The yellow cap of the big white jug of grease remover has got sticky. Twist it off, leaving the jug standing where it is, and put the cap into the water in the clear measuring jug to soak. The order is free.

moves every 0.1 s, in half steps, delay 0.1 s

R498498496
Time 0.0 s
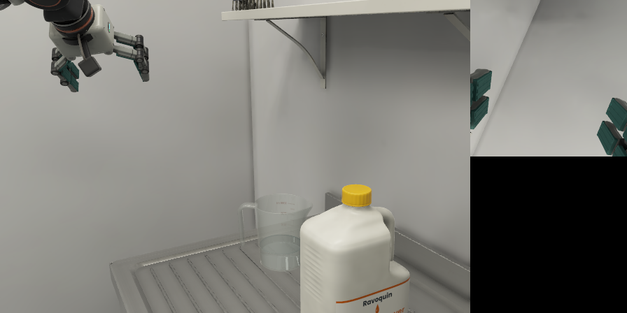C516 R441521470508564577401510502120e330429422

R506506490500500496500
R521518480500502491496
R543530466498504483500
R565542455494506476497
R574548452491508471500
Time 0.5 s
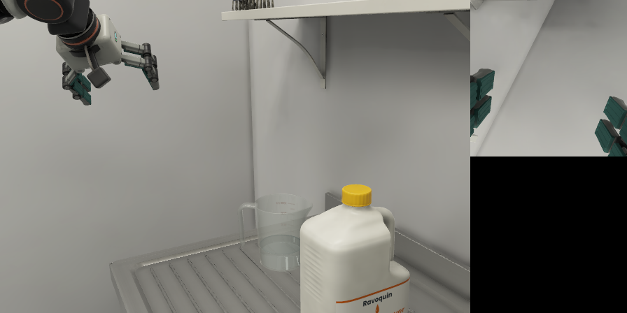C516 R449526465516563576402520503114e336428423

R577544458488510468497
R575536466485510467500
R569530473482510469497
R567524481480510470500
R563518487478510471497
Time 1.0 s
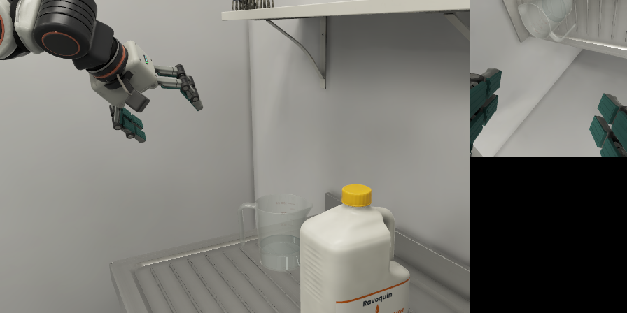C516 R470537456541564565413549507106e355425422

R561514491476510472500
R560510494474510473497
R557508497472510476500
R555506498471510479500
R555506501469510480497
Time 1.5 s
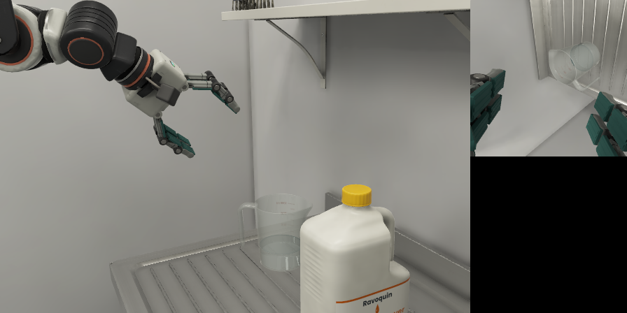C516 R486542454560564548427568500100e364425422

R555504501468510483494
R554504499468510485500
R551504498466510486497
R551504498465510489500
R551504498465510493497
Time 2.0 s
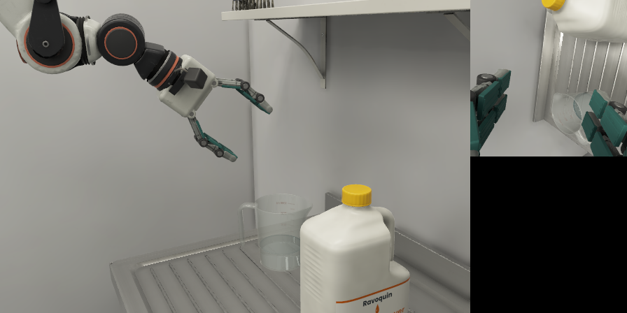C516 R503544454574564519438576482090e374426425

R550504496466508495500
R549504495464508496497
R545506492463510499500
R545508490465510502497
R544510489465510507500
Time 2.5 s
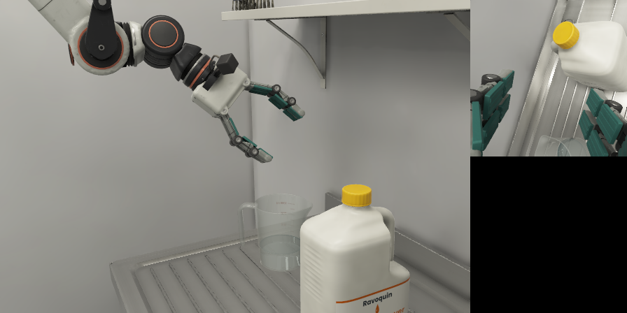C516 R516546453576564494438570463084e388430431

R541510488464510510500
R540510486467508510500
R537510485468508512500
R532510483468510517500
R532510483469510518500
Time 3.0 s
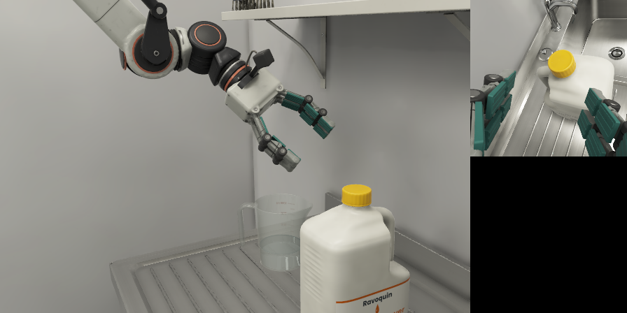C516 R528550449569564467429549449081e402436439

R529512483473508521500
R524512481474508523500
R519510481474510525500
R518508482477510525500
R511506483481508524500
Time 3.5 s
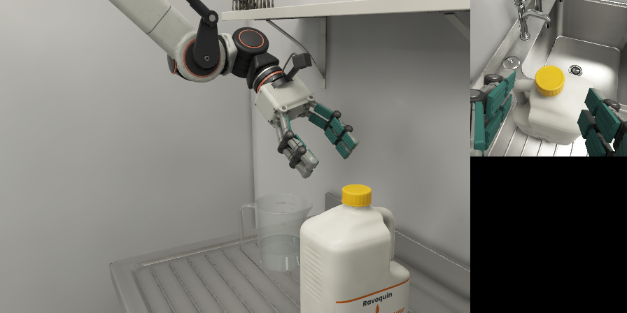C516 R537554444549565441417515447081e416446445

R506504486487504518500
R503502492494502510500
R498498496497502504500
hold
R499498498
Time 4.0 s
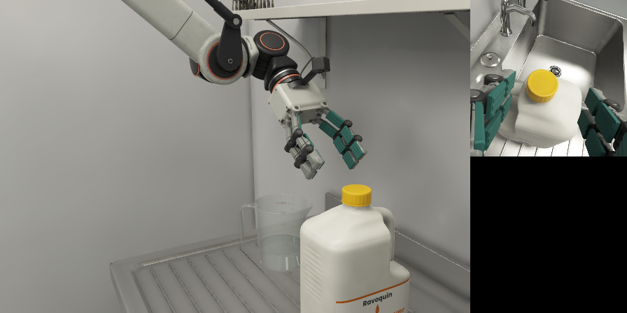C516 R538556442539564434414500449081e423451447

R499498498500500500496
R505504493
R516512483500498500488
R524520472
R527526461502498499492
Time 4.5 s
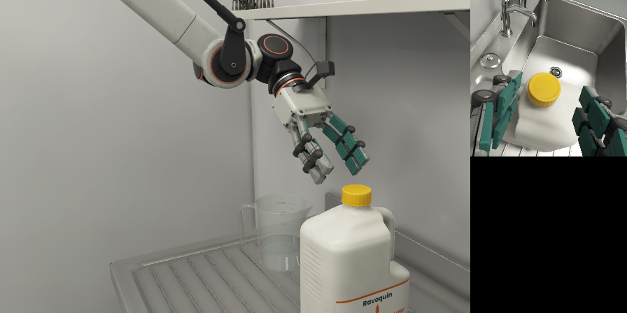C516 R540557441539564434414500449068e424452447

R524526463
R515518472
R508508485
hold
R497498499
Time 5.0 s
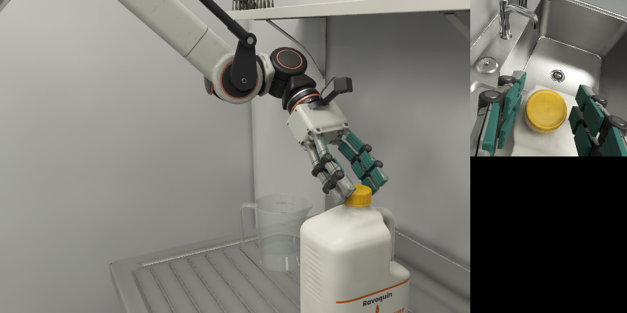C516 R546564433540565435415500448060e430456444

R497498499500500500460
R497498499500500500460
R497498499500500500460
hold
R496496497500500500460
R496496497500500500490
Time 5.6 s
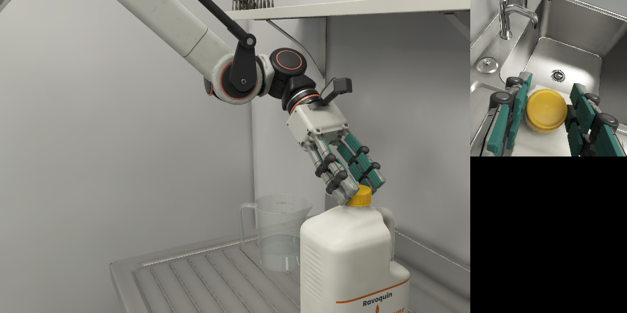C516 R546564433540565435415500448046e430456444

R496496497500500500490
R496496497500500500490
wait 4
R498502496
R500508496
R501512493500496500500
R501514493500490500500
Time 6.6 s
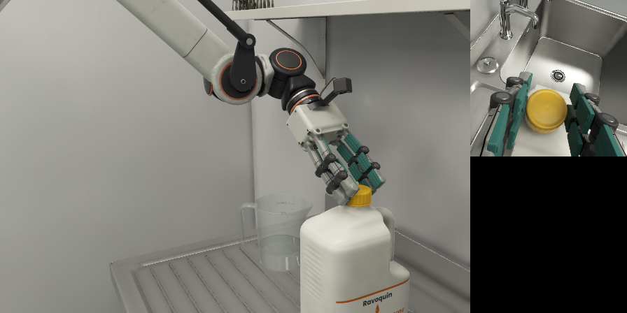C516 R546564433540565435415500447046e430457444

R501516493500484500500
R501516493500480500500
R503516492501476502500
R503516492501474502500
R503516492501472502500
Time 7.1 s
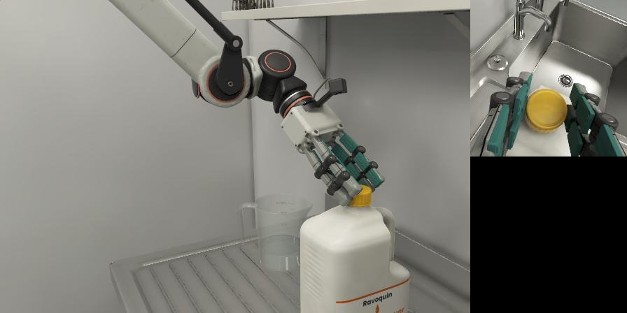C516 R546564433550564441424500436046e428454443

R503516494501468502500
R503516494501464502500
R503516494501466502500
R503516494501478502500
hold
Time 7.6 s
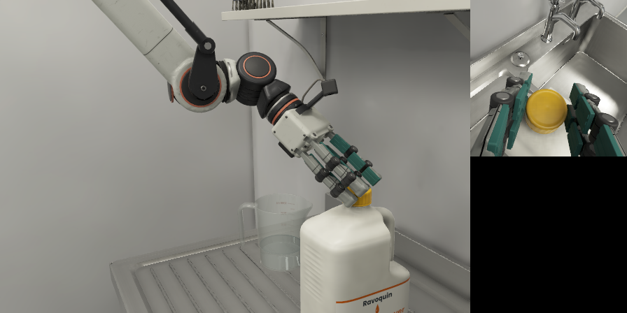C516 R546564433563564456443500418046e423449439

hold
R502512495501490502500
R502510495501480502500
R502506495501470502500
R501504497501464502500
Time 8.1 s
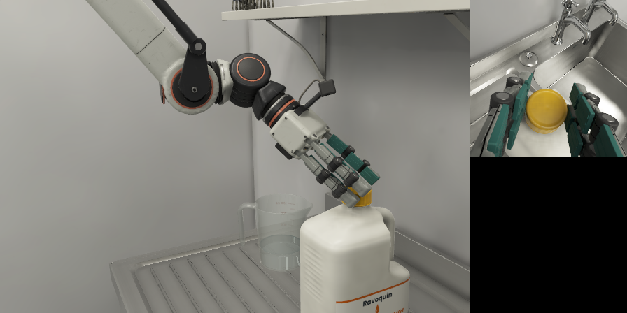C516 R546564433568564464452500412046e422447436

R501502497501464502500
R499500498501464502500
R499500498501462502500
R499498498501462502500
R499498498501464502500
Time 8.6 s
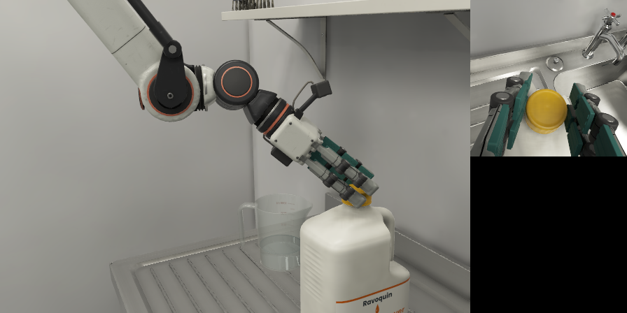C516 R546564433576564489486500401046e418444429

R497498499501464502500
R497498499500462500500
R497498499500462500500
R497498499501462502500
R498496501500462500500
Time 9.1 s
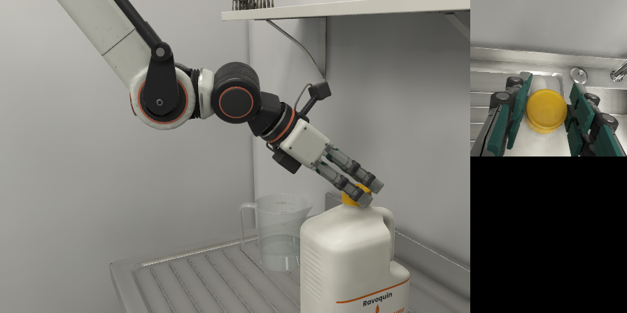C516 R546564432574564519525500403046e418444422

R498496501500464500500
R498496501500464500500
R498496501500462500500
R498496501500462500500
R498496501500464500500
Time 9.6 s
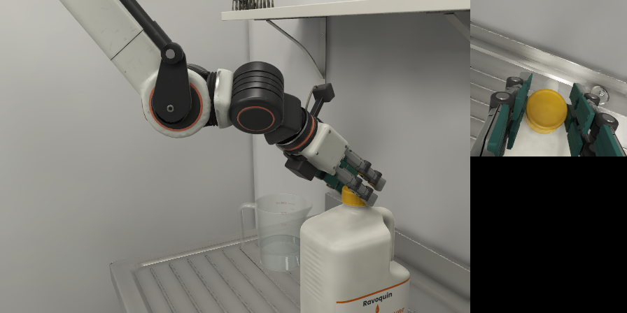C516 R546564432562564544558500418046e422446415

R498496501500464500500
R497496499500462500500
R497496499500462500500
R497496499500464500500
R497496499500464500500
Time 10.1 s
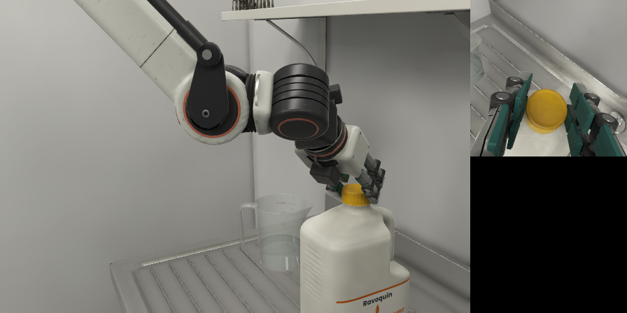C516 R546564432542564564583500444046e428452409

R497496499500464500500
R497496499500464500500
R497496499500464500500
R497496499500464500500
R497496499500470500500
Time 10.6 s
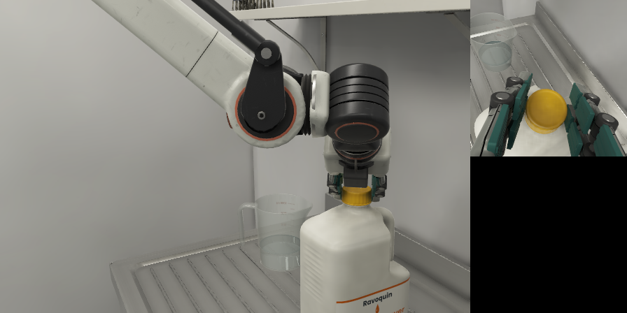C516 R546564432520565574596500474046e436461406

R497496499500480500512
R497496499500490500500
hold
hold
R496496502500502500500
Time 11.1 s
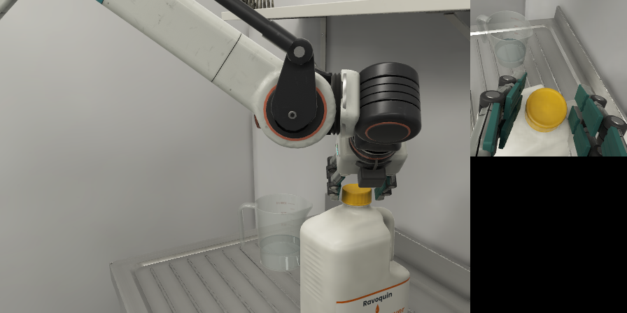C516 R546563432507565576600500490058e440466405

R497498504500510500500
R497498504500520500500
R496496502499528498500
R496496500499534498500
R496496500500538500500
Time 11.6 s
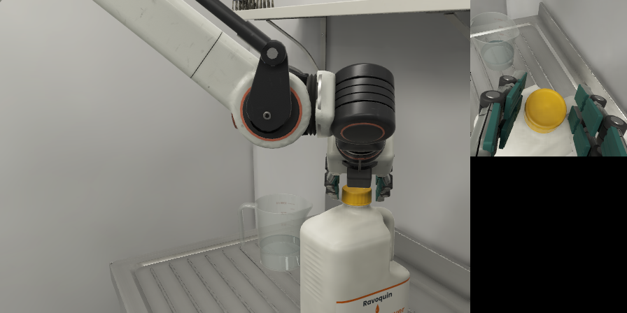C516 R546563432521565574596500473058e436462406

R498496501500538500500
R498496501500538500500
R496498502500538500500
R496496502500536500500
R496496502500536500500
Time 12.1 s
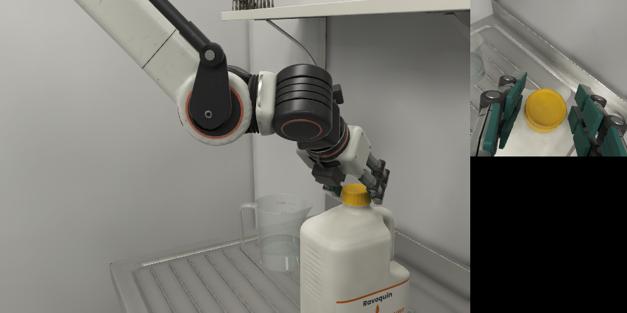C516 R546563432544564563582500443058e428453409

R496498502499538498500
R496496502497538499500
R496496502498536501500
R496498502500536500500
R498496501500538500500
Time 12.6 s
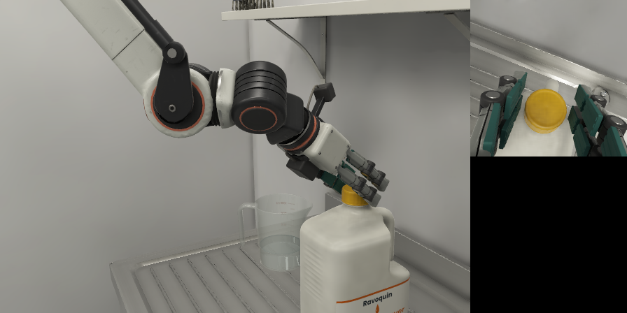C516 R546563432564564541554500416058e422447414

R498496501500538500500
R496498502500538500500
R496498500498538501500
R496498500498538501500
R498498501500538500500
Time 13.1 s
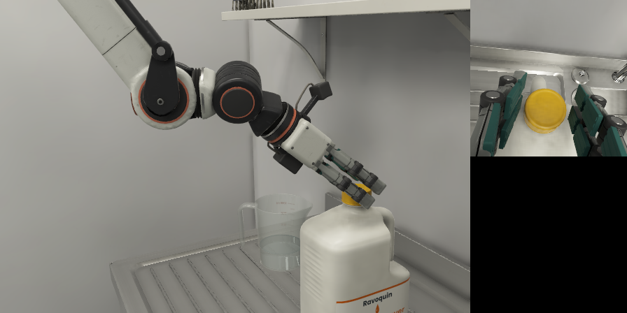C516 R546563432575565515520500402058e418444421

R498496501500538500500
R498496501500538500500
R497498499500538500500
R497498499498538501500
R497496499500538500500
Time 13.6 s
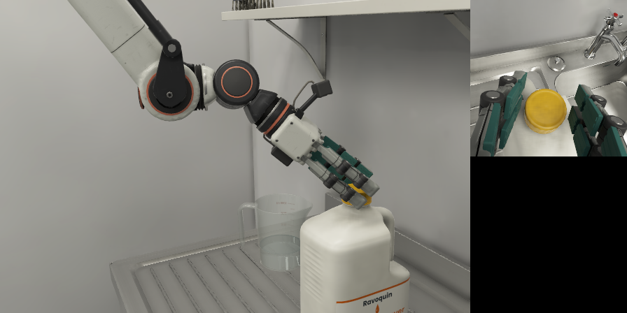C516 R546563432576564488484500401058e418444429

R497496499500538500500
R497498499500538500500
R497498499500538500500
R498498501500538500500
R497498499498538501500
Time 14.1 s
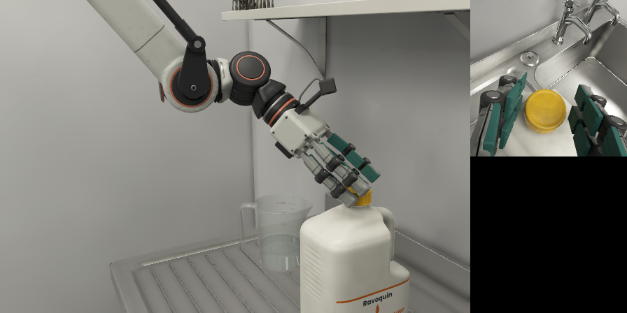C516 R546563432566565462450501413058e420446436

R497498499498538501500
R497498499500538500500
R499496498500538500500
R499496498500536500500
R498498501500528500500
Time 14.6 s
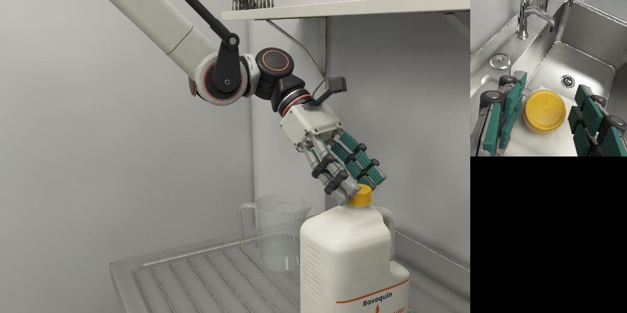C516 R546563432548565441422500437058e426452442

R497498499500520500500
R497498499500512500500
hold
hold
hold
hold
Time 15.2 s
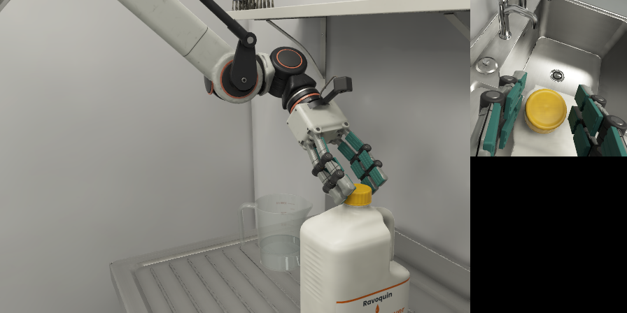C516 R546563433540565435415500448058e430456444

hold
R496496497
R496494497
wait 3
R499498498499500498496
R499498498499500498460
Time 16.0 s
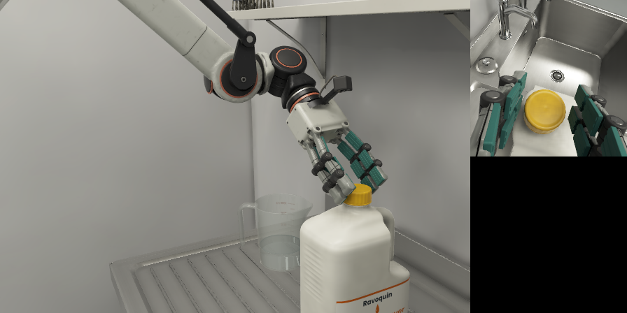C516 R546563432540565435415500448058e429456444

R499498498500500500460
R497498499500500500460
R496498497500500500460
R496498497500498500490
R496498497500490500490
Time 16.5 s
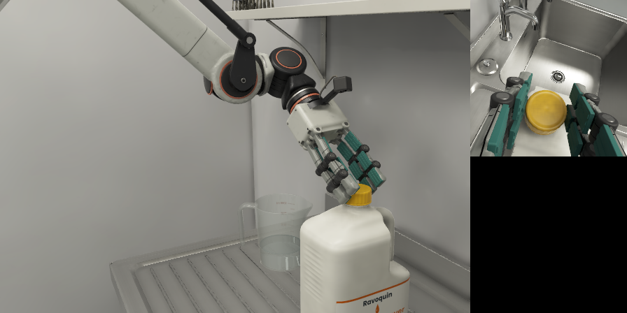C516 R546563432540564435415500448046e429456444

R496498497500482500490
R496498497500472500500
R496498497500466500500
R496498497500464500500
R496498497500462500500
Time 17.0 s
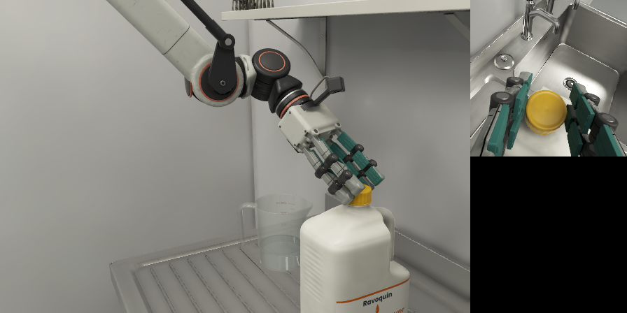C516 R546563433555564446430500429046e425452442

R496498497500462500500
R496498497500464500500
R496498497500464500500
R496498497500462500500
R496498497500462500500
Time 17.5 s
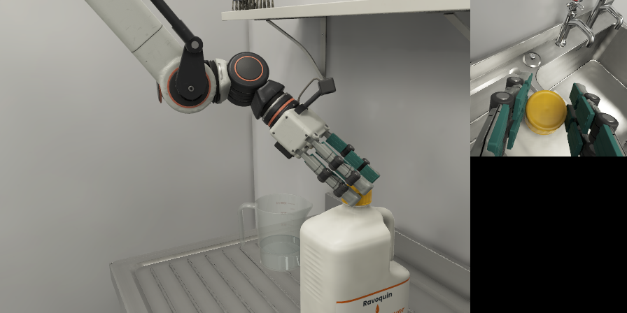C516 R546563433570564469460500408046e420446435

R496498497501464502500
R496500497501464502500
R496500497501462502500
R496500497501462502500
R496500497501464502500
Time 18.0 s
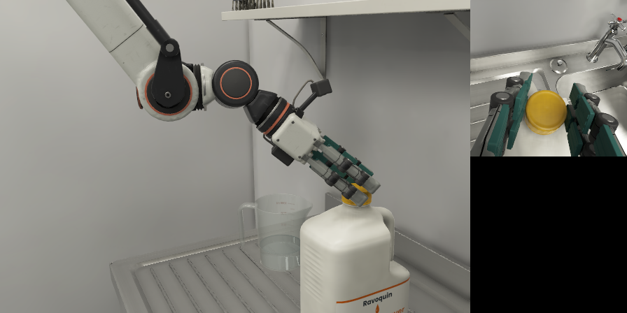C516 R546563433577564496496500400046e418444428

R496500497501464502500
R496500497501462502500
R496500497501462502500
R496498497500462500500
R496498497500462500500
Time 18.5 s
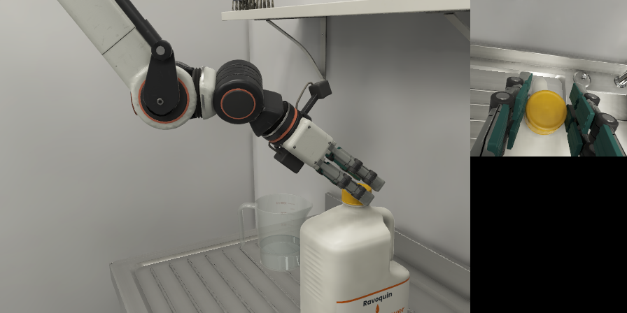C516 R546563433573564524531500405046e418444421

R496498497501462502500
R496498497500464500500
R496498497500464500500
R496498497501462502500
R496498497500462500500
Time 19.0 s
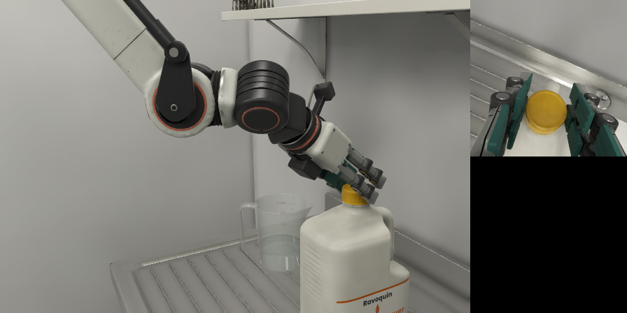C516 R546563433560564548563499422046e422447414

R496496497500462500500
R496496497501462502500
R497496495500464500500
R497494495500464500500
R497494495498462501500
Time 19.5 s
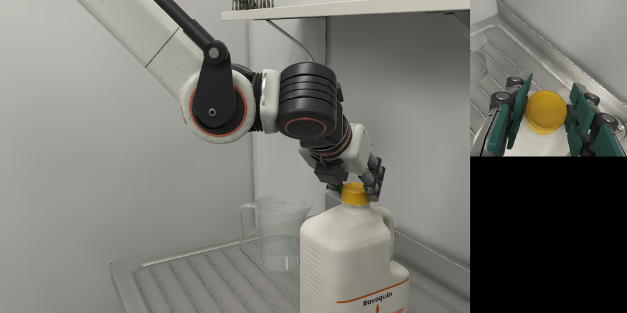C516 R546563433539564566586499449046e429453409

R497492495500462500500
R497492495500462500500
R496492497498464501500
R498494496498470501500
R498494496500478500500
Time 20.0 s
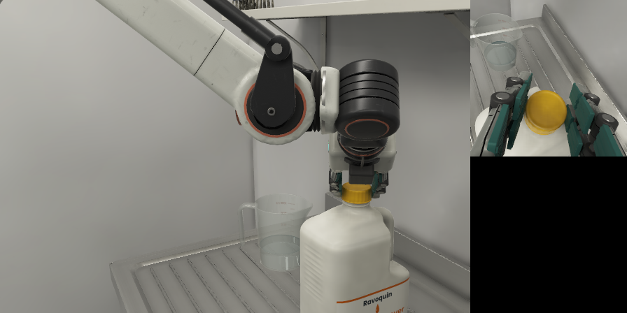C516 R546562433514564575598500482046e436462406

hold
hold
R495484496
R496474497
R498466496
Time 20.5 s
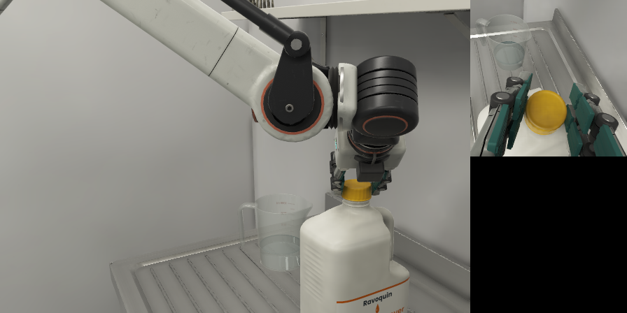C516 R546561432508564576599500489046e439465405

R497462499499500498500
R489472513496502493500
R480484531493504486500
R470494547489506479500
R462500558484506474500
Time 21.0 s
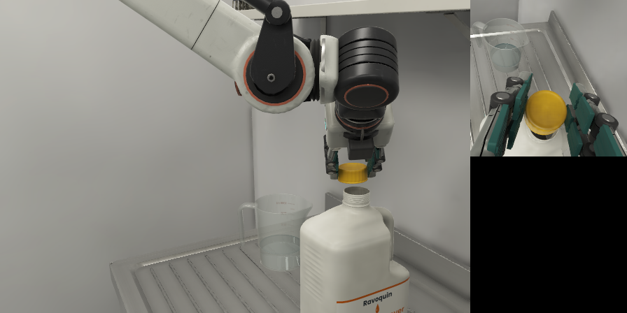C516 R544555436515566573599492487046e433458408

R458504562482506473500
R455506566480506474500
R455512569477506478500
R454516571476506481500
R453520574475506482500
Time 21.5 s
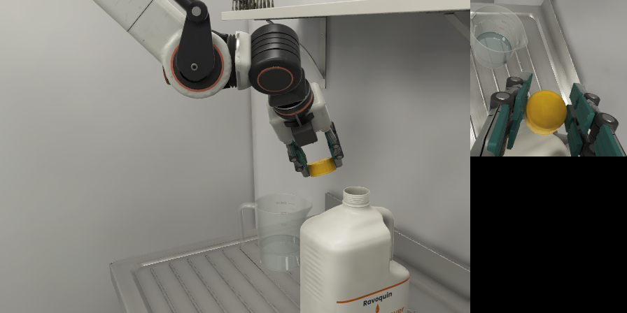C516 R532558454536573558593466486046e418444419

R453524574476504483500
R452528572477504487500
R453530570477502490500
R454534567476502492500
R455540566477502494500
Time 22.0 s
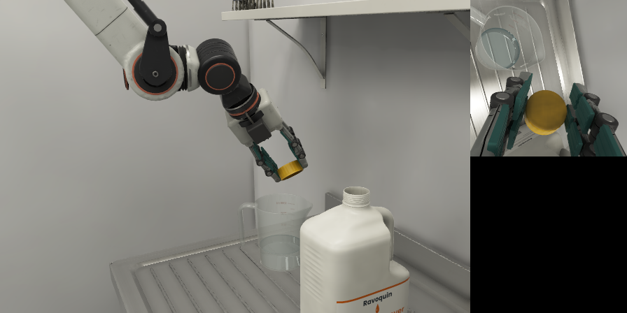C516 R520566475548579539587451492046e409439431

R457544565480502497500
R459546560483502498500
R467538544486500498500
R477528530491500500500
R487514514
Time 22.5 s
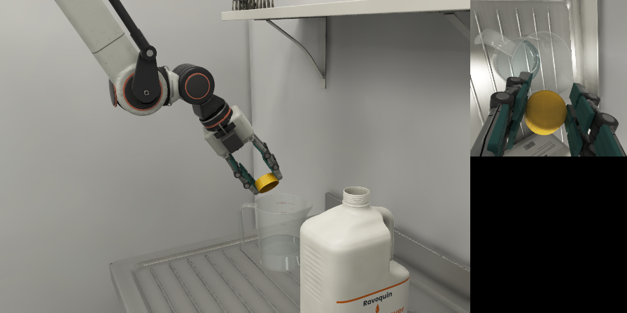C516 R510578491552582524585447500046e411442445

hold
hold
R498496496500500500500
hold
R502500499498500501500
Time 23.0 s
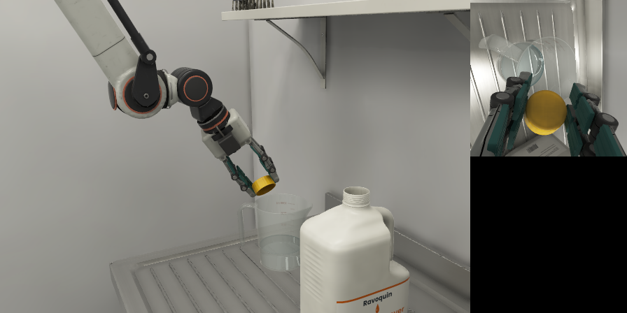C516 R509580492552582524585447500046e411443447

R514512506497500506500
R530524514494500514500
R539538518490500523500
R538546516487500527500
R530546514487500527500
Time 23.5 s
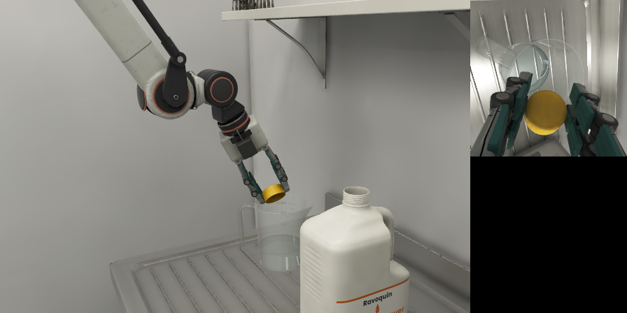C516 R516587495540590518591459503046e418448450

R521544509488500529500
R512542505488500529500
R507540501488500529500
R502536499487500527500
R499534498487500527500
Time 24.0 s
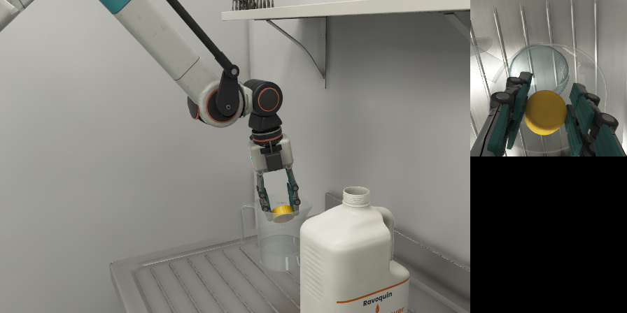C516 R520600498513599506599487507046e431462456

R497534499492500520500
R499538498495500512500
R498542496
R498542496
R499534498
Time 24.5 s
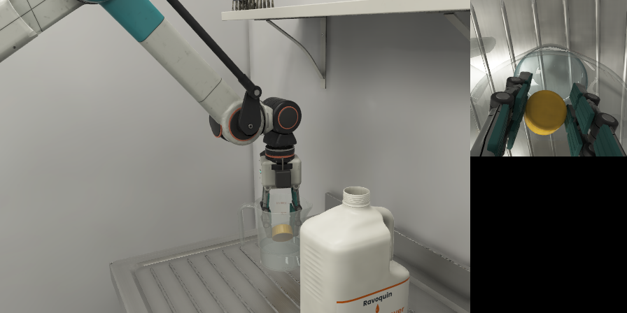C516 R520612498500600499600500507046e439475460

R499522498
R497510499
hold
R499496498
hold
hold
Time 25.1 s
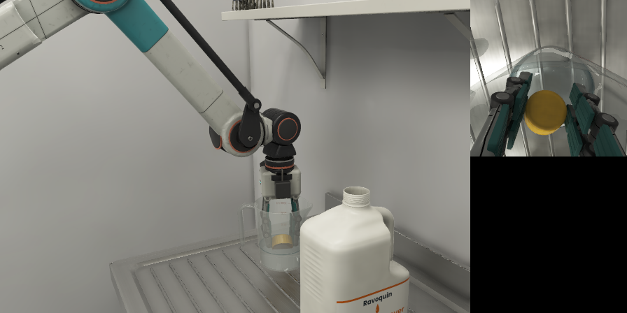C516 R520616498500600499600500507046e441479461

hold
R499496498500500500510
R499496498500500500508
hold
hold
R498486496
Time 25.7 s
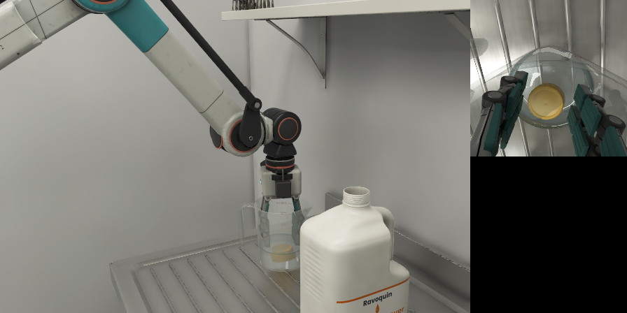C516 R520616498500600499600500507054e441479461

R498466496
R497442499
R497426499502500499500
R497422499504500491500
R498430496510500477500
